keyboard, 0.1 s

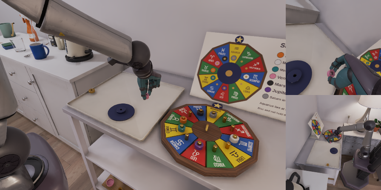R 3 372 572, 0 100 0, 35 0 94, 19, tips 15 29 124, 24 64 125, 7 63 126, -10 42 59, -22 40 53. Base. Camera 462, -1 55 84, 100 3 0

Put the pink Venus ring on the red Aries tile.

> d24 s9 q2 x15
